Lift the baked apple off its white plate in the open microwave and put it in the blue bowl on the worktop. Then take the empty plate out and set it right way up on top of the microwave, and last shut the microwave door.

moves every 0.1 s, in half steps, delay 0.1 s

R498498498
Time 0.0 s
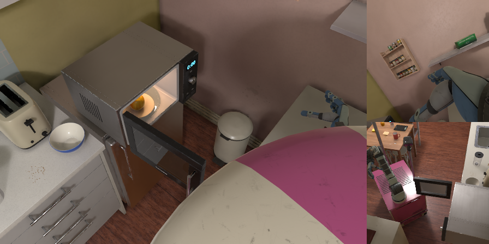C553 R595657385447529580580486559081t513490603i518589604m503590605r489590602l476588586e578713251

R486506510498498498500
R471518529494496496500
R453530545490494496500
R440538558488494494500
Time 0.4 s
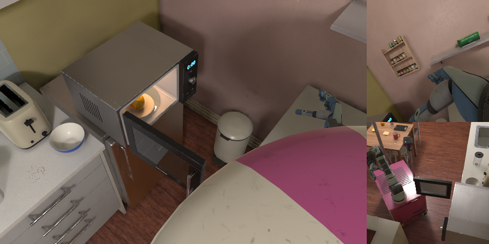C553 R591660389446532577578487561081t513490603i518589604m503590605r489590602l476588586e578712252

R432542564488492494500
R428546566488490494500
R428548566488490494500
R430548566488492494500
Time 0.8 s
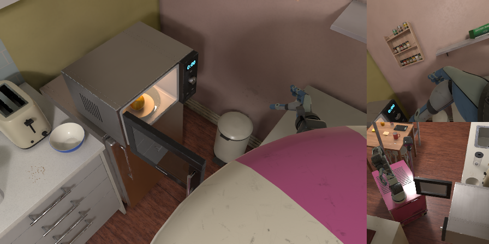C553 R576670403442541570574489567081t513490603i518589604m503590605r489590602l476588586e576706259

R428548568488492494500
R428548566488490494500
R428548566488490494500
R428548566488490494500e496472560
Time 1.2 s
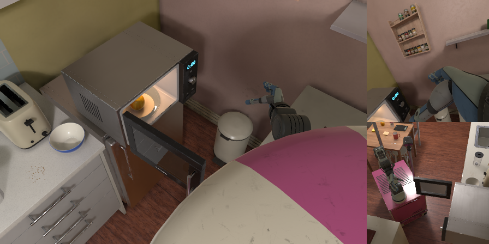C553 R561681417440550562569493572081t513490603i518589604m503590605r489590602l476588586e573700270

R428550566490492496500e496472562
R428550564490490496500
R428550564490490496500
R430552562492490496500
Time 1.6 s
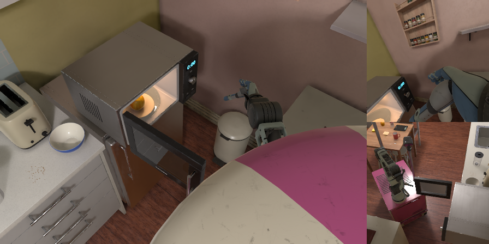C553 R545693432438557553563497577081t513490603i518589604m503590605r489590602l476588586e572694283

R428554564492490496500
R430552562492490496500
R430552562494490498500
R428554560494490498500
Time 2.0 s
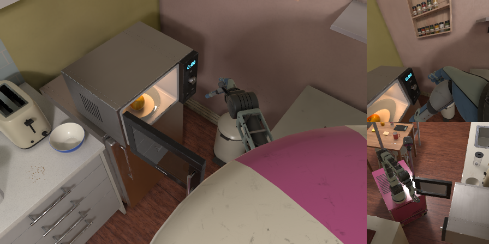C553 R530705446436562545557500582081t513490603i518589604m503590605r489590602l476588586e569689299

R428554560494488498500
R430554560494488498500
R428556560494488500500
R428556560496490500500
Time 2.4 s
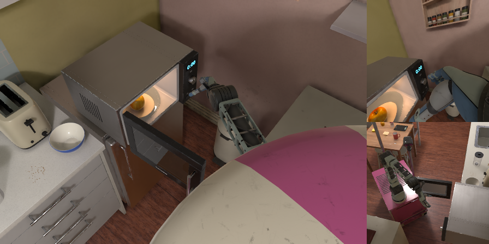C553 R514717459433565536550504586081t513490603i518589604m503590605r489590602l476588586e565687317

R428556558498488500500
R430558554498488500500
R429562550500488502500
R427566548502488502500
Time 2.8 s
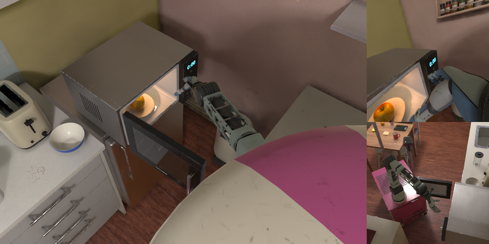C553 R498730472430566529542506590081t513490603i518589604m503590605r489590602l476588586e561687335

R431566542504490504500
R431564536506490506500
R437560528508490506500
R445556520508490506500
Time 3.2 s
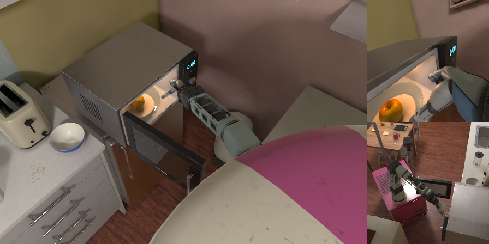C553 R483745481426563525535504594081t513490603i518589604m503590605r489590602l476588586e556690352

R450548511508492506500
R458542509508494506500
R470528503506494504500
R490510498502498502500
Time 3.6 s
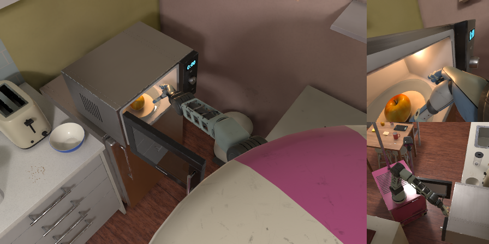C553 R473755484422558524529500596081t513490603i518589604m503590605r489590602l476588586e552693362

R500498498
hold
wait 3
R502496496
R502494496
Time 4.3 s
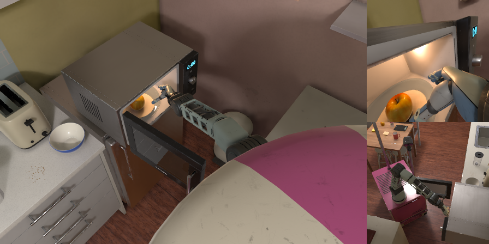C553 R472756484422558524529500596081t513490603i518589604m503590605r489590602l476588586e551694363

hold
hold
R496500500502498500500
R482510505506494500500
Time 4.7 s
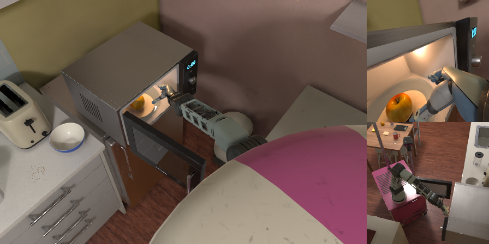C553 R472755484422558524529500596081t513490603i518589604m503590605r489590602l476588586e551694363

R468522509512490500500
R458522497520486501500
R454518485524484503500
R444514492516488510500
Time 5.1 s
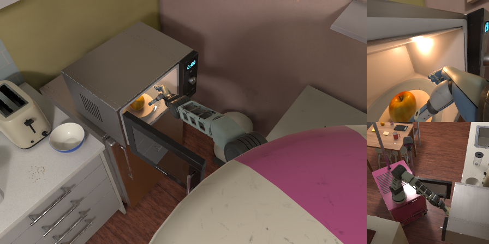C553 R466759485420556523522491597081t513490603i518589604m503590605r489590602l476588586e550696368

R434522508506494514500
R436528516498498512500
R444530514496500508500
R456526511496500506500
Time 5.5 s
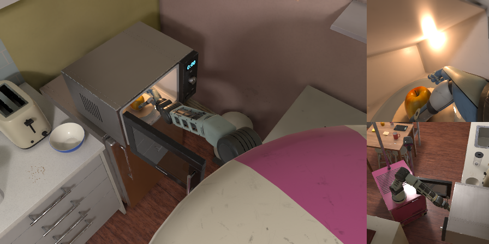C553 R453764486415548522517486597081t513490603i518589604m503590605r489590602l476588586e545700376

R464524509494500504500
R474520507
R480514505498500502500
R490506500498500502500
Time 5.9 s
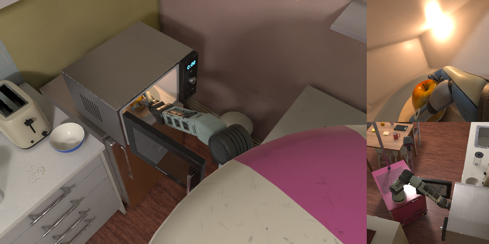C553 R445770488414546520518490598081t513490603i518589604m503590605r489590602l476588586e539705381

hold
hold
Rt500504501i500496501m500496500r500496500l500497502
Ri500495501m500495500r500495500
Ri500494501m500495500r500495500l500497502
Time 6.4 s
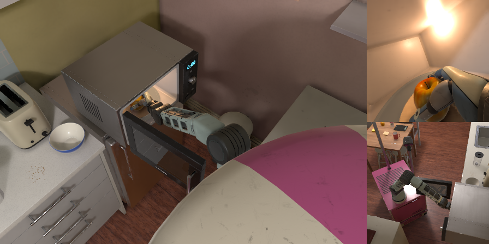C553 R444771489413546520518491598081t513490604i518588605m503589605r489589602l476587586e539705382

R500496498t500506500i500495500m500495500r500495500l500496502
Rt500506500i500495500m500495500r500495500
Rt500505500i500496500m500495500r500495500l500497502
Rt500505500i500496500m500495500r500495500
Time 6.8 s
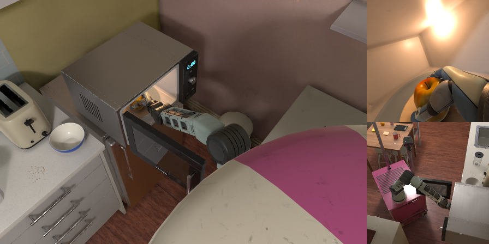C553 R443771489413546520518491598071t513498604i518580605m503582605r490582602l476582589e539705382

Rt500506500i500496500m500495500r500495500l501497501
Ri500496500m500495500r500495500l500495502
Rt499500500i500496500m500499500r500501500l500494501
Ri500496500m500501500r500501500l500495501
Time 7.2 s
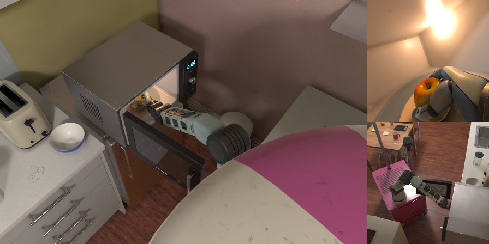C553 R443771489413546520518491598063t513501604i518575605m503577605r489578602l477577591e539705382

Rt500501500i500495500l500496500
Ri500495500l500503499
Ri500499500
R500498498t499507501i500499500m500498500r500499500
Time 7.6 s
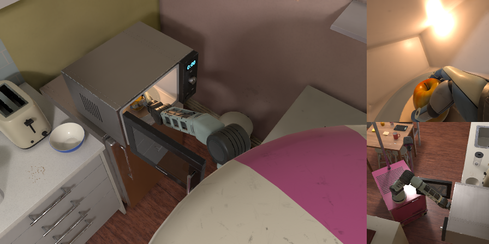C553 R443771489413546520518491598063t513498604i518571605m503578605r489578602l477572592e539705382

Rt499512501i500496500m500497500l500501500
Rt500515501i500493500m500496500r500498500
Ri500492500
R502496498r500498500l500499500
R512488488500502498500
R521478477498502496500t499513500i499491500m500496500r500497500l500501500
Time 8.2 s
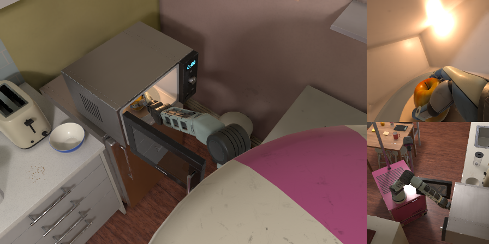C553 R444771489414546520518491598060t513501605i518572605m503576605r489577602l477574592e539705382

R527468471496502494500
R531468471496502494500
R519476479
R508490492
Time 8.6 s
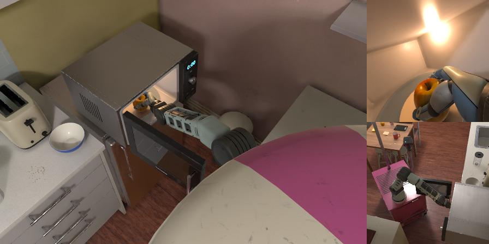C553 R450765483416550520519493598060t512501604i517571606m503576605r489577602l477575592e542700374

hold
Rt502513501m500497500
R502494496
R515484480496502494500
R531470459490504488500
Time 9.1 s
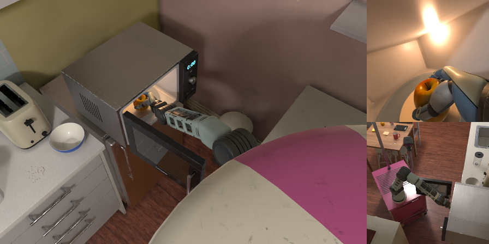C553 R450765483416550520519493598060t513501605i517571606m503576605r489577602l477575592e542700373

R542452443484504484500
R550440439479502483500
R552430432482502485500
R550428429484502484500
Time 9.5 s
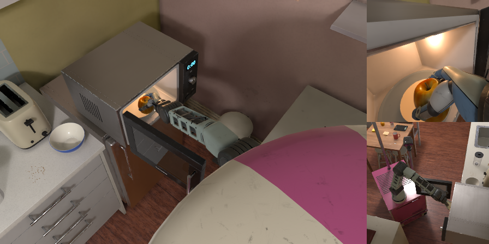C553 R458757472422560516521502598060t513501605i517572606m503576605r489577602l477575592e546693358

R542426425486500488500
R536424425490500492500
R524420427494498494500
R512414432498494498500
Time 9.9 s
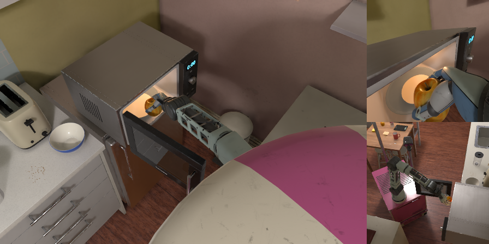C553 R468742456427568510523510597060t513501605i517572606m503576605r489577602l477575592e554688340

R496408444500492502500
R481402455502490504500
R463404465504488506500
R447410471504484508500
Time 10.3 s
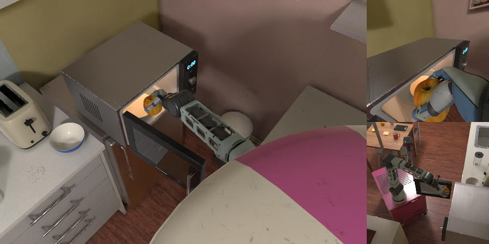C553 R467723444426567506517510598060t513501605i517572606m503576605r489577602l477575592e561687331

R429424476506484510500
R415436478508484510500
R407454481506484510500
R399470481506482510500
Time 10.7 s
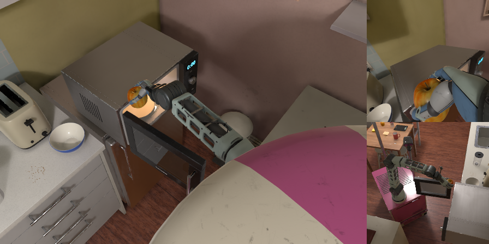C553 R453706439422562500505507600060t513501605i517572606m503576605r489577602l477575592e557687333

R395486479508484508500
R393498477508486508500t500513500
R397512479508486506500
R397524481508488504500
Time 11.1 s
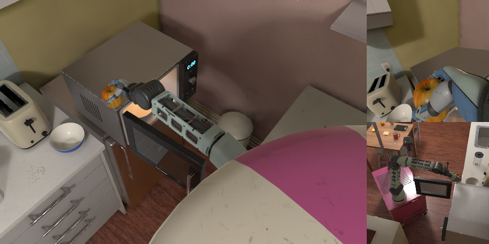C553 R430702434419558494493502600060t513501605i517572606m503576605r489577602l477575592e548689341

R401534481506490502500
R403544481506492500500
R410556485508494498500
R418562488508496496500
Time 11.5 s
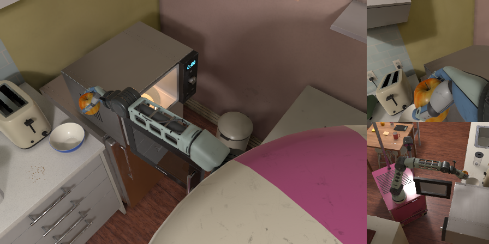C553 R408710431419557490485497599060t513501604i517571606m503576605r489577602l477575592e536693349

R428568492506498494500
R436570494504500494500
R448564495504502494500
R456562495504502492500
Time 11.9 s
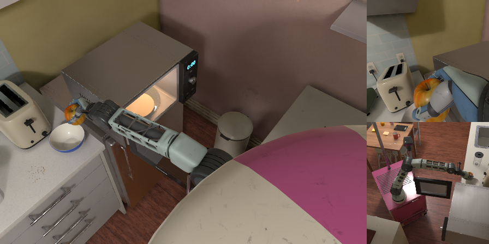C553 R392725429421561491483493598060t513501604i517571606m503576605r489577602l477575592e523698352

R468554495504502492500
R476544497502502494500
R488522498502502496500
R498506498
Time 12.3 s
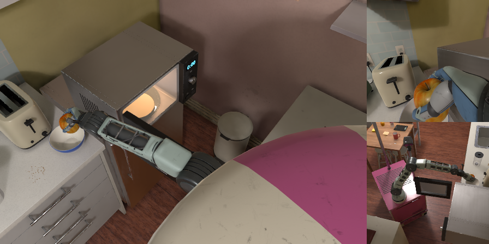C553 R384738429425565493484492598060t513501604i517571606m503576605r489577602l477575592e513702351

hold
hold
R494520500498504498500
R484546502496508496500
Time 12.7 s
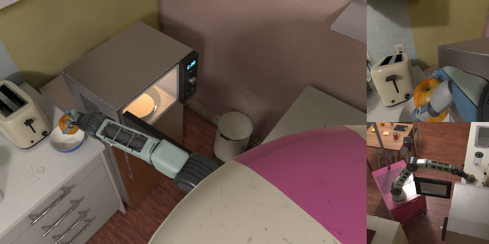C553 R383739429425566494485491598060t513501604i517571606m503576605r489577602l477575592e512703351

R474564499498506492500
R472564495502504490500
R476564495504504488500
R480556495504502488500
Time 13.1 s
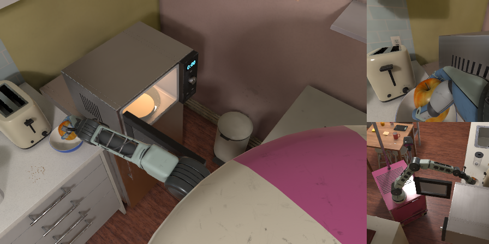C553 R378752430429570497489493599060t513501604i517571606m503576605r489577602l477575592e503707349

R488546496504500490500
R490538496502500492500
R494528498502500494500
R496518498502500496500
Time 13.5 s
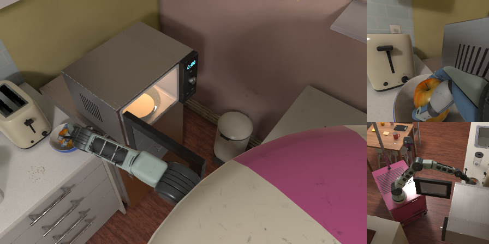C553 R375764429434575499489492599060t513501604i517571606m503576605r489577602l477575592e496712348

R500508498
hold
hold
R502496498
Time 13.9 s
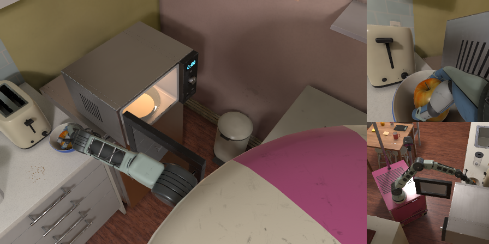C553 R374767429436576499489492599060t513501604i517571606m503576605r489577602l477575592e495713348

Rt500509501i500494500m500498500
Rt500503500i500498500m500499500r500499500
Rt500499500i500501500m500501500r500501500l500501500
Rt500498500i500502500m500502500r500503500l500502499
Rt500497500i500504500m500504500r500504500l500503499
Rt500496500i500505500m500505500r500505500
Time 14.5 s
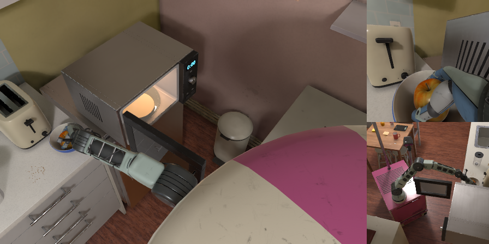C553 R374767429436576499489492599063t513499604i517573606m503577605r489578602l477575592e495713348

Rt500492499i500513499m500510500r500509500l500508497
Rt500494499r500507500l500507497
Ri500508499r500505500l500507497
Rl499505497
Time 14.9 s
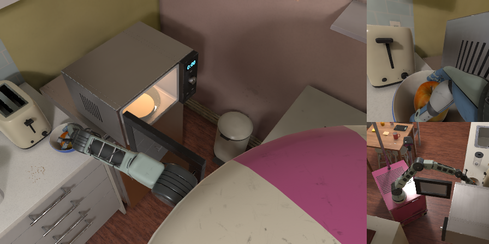C553 R374767429436577499489492599081t513491604i517585605m503586606r489587602l477582589e495713348

hold
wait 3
R502494498
R506478500502496502500
R510456504506494506500
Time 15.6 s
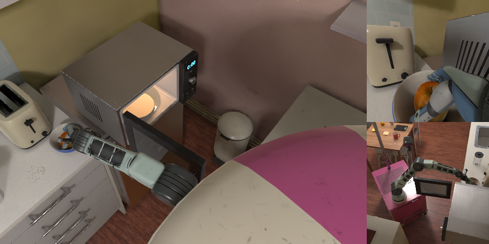C553 R374766429436577499488492599081t513491603i517587605m503588606r489589602l477584588e495713348

R516432510510492512500
R520416511512488514500
R528404515514486516500
R535398517518486515500
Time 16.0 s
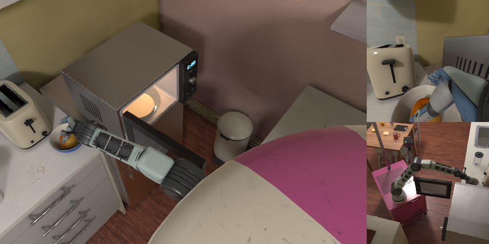C553 R377751432430571500482483597081t513491603i517587605m503588606r489589602l477584588e502709349

R538396517519486517500
R542402517519486517500
R555402520521488517500
R561410518522490515500
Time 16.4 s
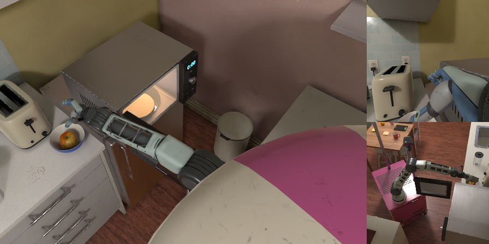C553 R386730436421562502476466591081t513491603i517587605m503588606r489589602l477585587e515702354

R573418520524492515500
R581428520522492515500
R591442517522494513500e580474498
R600452515522498509500e573474480
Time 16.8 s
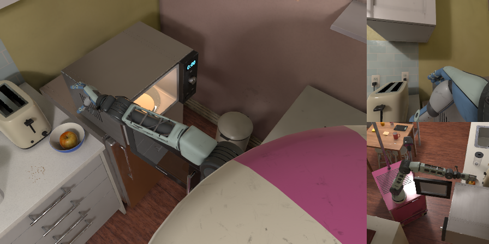C553 R402713441415552507475449582081t513491603i517587605m503588606r489589602l477585587e532696357

R600466505520498505500
R608476507520500503500
R610486503520500501500
R610496499518500499500
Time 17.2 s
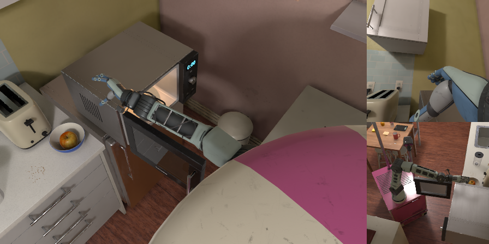C553 R424706443413547514477435573081t513491603i517587605m503588606r489589602l477585587e547691351

R606510499514500496500
R604520499514500494500
R600534501514500492500
R596546501512498492500
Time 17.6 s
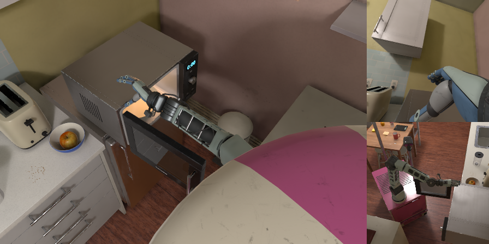C553 R447710443414548520475428564081t513491603i517587605m503588606r489589602l477586587e556688339

R590558505512498492500
R578566510514498492500
R563580518514498490500
R549588527512496488500
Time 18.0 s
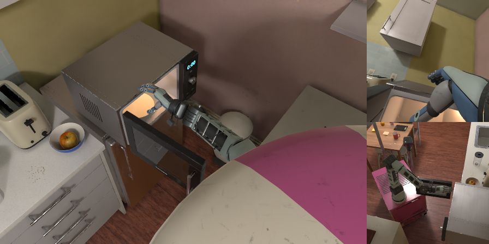C553 R466723446417551524469424557081t513491603i517587605m503588606r489589602l477586587e560687334

R527588535512496488500
R509582542512496488500
R491572546510496490500
R481554545508496492500
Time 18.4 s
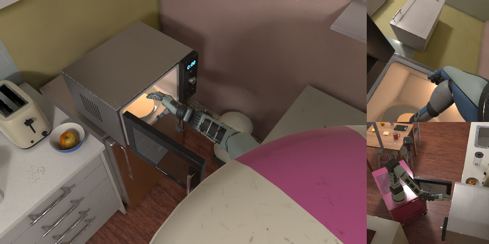C553 R471743454421556526461422549081t513491603i517587605m503588606r489589602l476586587e559689346

R475540543508496492500
R475530537506498494500
R485516518504498496500
R494504504
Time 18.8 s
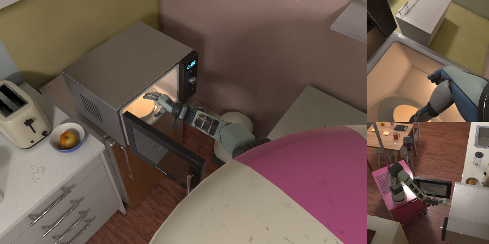C553 R466751463424559527456422545081t513491603i517587605m503588606r489589602l476586587e555692360

hold
hold
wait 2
R489508518500498502500t500513501i500489501m500492500r500492500l500493503
R473520541502496504500t500516501i500486501m500489500r500488500l500490505
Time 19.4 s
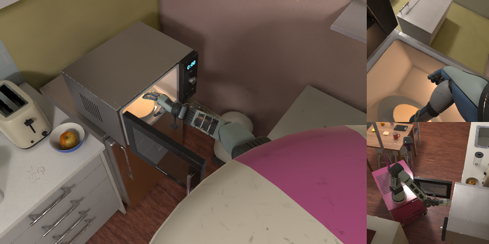C553 R466752464424559527455422544081t513491603i517587605m503588606r489588602l477585587e555693361

R465526551502496504500t500515501i500487500m500489500r500488500l500489504
R461526549504496502500t500506500i500490500m500489500r500488500l500495501
R459528547506496498500t500506500i500496500m500490500r500495500l500495500
R459530547506498496500i500496500m500495500r500495500l500496500e470534555
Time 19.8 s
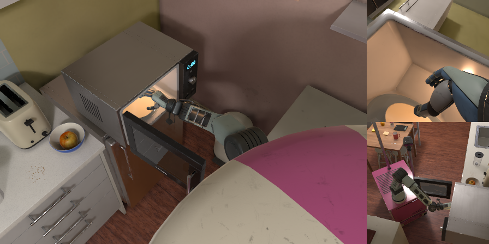C553 R458758475422557525455420541052t513507605i517570606m503573606r489573602l477573592e551699375

R459532547508498492500t500505500m500499500r500496500e467536551
R459534543510496490500t501518498i500490499m500496499l500499500e469536549
R461538539512498488500t500506500i500497500m500497500
R463540531512498488500t500496500i500502500m500499500
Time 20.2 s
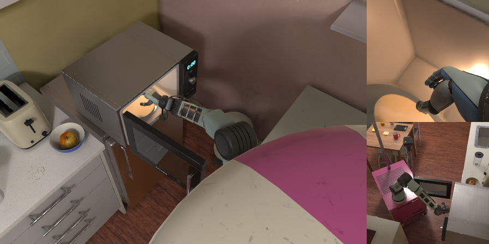C553 R449766485425561527449421535034t513519604i517564605m503568605r489568602l477569592e545706386

R471538519512498486500
R478534511510500486500
R482526505508500488500
R490520500506500492500
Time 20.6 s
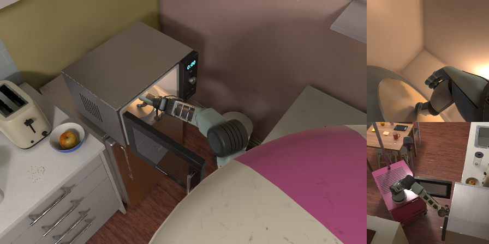C553 R443774490431566531441425528042t513513604i517568605m503568605r489568602l477570592e540712392

R506512490
R517506479500498500500t499491501
R529504471498498502500t499488501
R535504465496498502500t499486501
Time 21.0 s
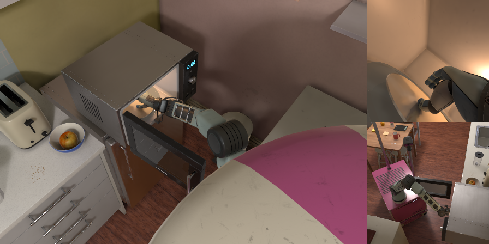C553 R445775487433567532439425526035t513520603i517568605m503568605r489568602l477570592e539711392

R533502467t499484501
R527504471498500498500t499482501
R521504477t500481501
R516502484t500479501
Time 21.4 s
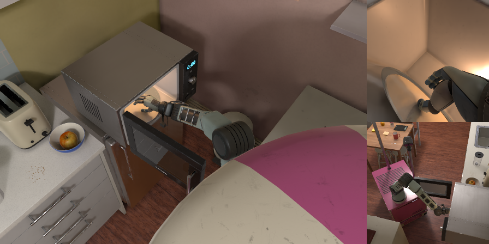C553 R451775481432567530439426527036t513519603i517568605m503568605r489568602l477570592e543707387

R512490488498502498500t500478500
R514476490500504498500t500478500
R524468485500504500500t500480499
R535464477500504500500
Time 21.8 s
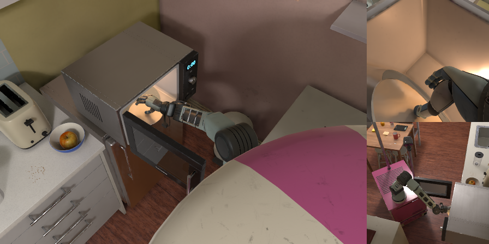C553 R454772479434568531438427528052t513503605i517568605m503568605r489568602l477570592e545704383

R545466471502504500500t500501500
R551474467502504502500t500512501
R549484469t500514501
R549488469500502502500t500510500
